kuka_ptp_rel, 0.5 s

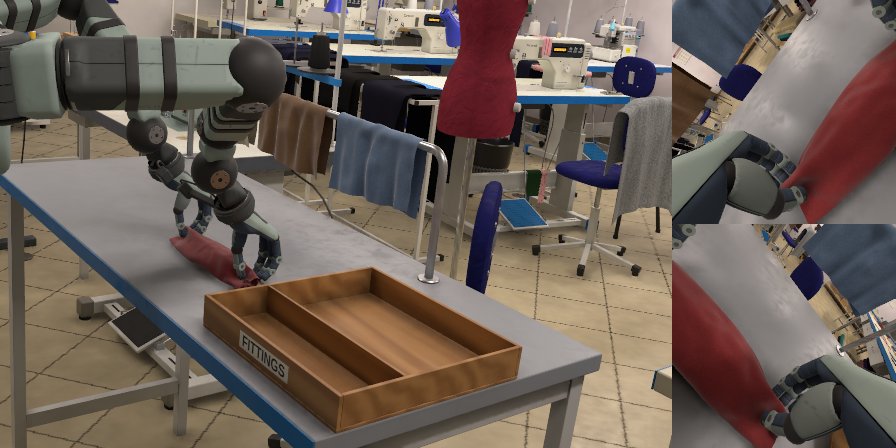R joints 98 28 59 107 52 34 -17, 503 -117 842, -6 0 -100, 100 2 -6, 16, tips 13 25 105, 18 54 105, 4 53 105, -11 54 102. L joints 107 18 46 106 43 27 -10, 506 97 846, -7 0 -100, -100 5 7, 16, tips 13 -25 105, 17 -53 106, 3 -53 105, -10 -54 102. Torso joints 749. Base. Camera -221 -1243 1354, 59 75 -30, 80 -60 9

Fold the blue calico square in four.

R: PTP_REL {A1 2.22, A2 0.92, A3 0.43, A4 2.86, A5 1.12, A6 1.70, A7 1.18}
R: GRIP(22.1)
R: SET_thumb({thumb_x -0.1, thumb_y -3.1, thumb_z 0.2})
R: SET_index({index_x -0.3, index_y 3.6, index_z -0.4})
R: SET_middle({middle_x 0.0, middle_y 4.1, middle_z 0.0})
R: SET_ring({ring_x 0.0, ring_y 3.3, ring_z 0.1})
L: PTP_REL {A1 1.92, A2 1.02, A3 1.35, A4 2.46, A5 2.04, A6 1.64, A7 1.27}
L: GRIP(22.7)
L: SET_thumb({thumb_x 0.0, thumb_y 3.5, thumb_z 0.2})
L: SET_index({index_x 0.0, index_y -4.5, index_z -0.1})
L: SET_middle({middle_x 0.0, middle_y -2.8, middle_z 0.0})
L: SET_ring({ring_x 0.0, ring_y -3.2, ring_z 0.0})
SET_torso({t1 -1.0})
